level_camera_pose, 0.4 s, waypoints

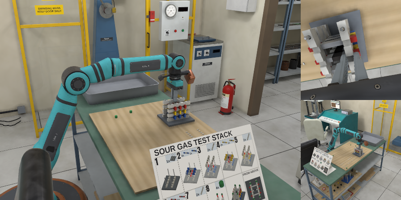R 143 626 1495, 0 100 0, -42 0 91, 13. Base. Camera 758, 0 39 92, 100 -1 0
R536656624500600500458500591013 B500500500

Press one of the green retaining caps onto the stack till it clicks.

R536656624500600500459500591024
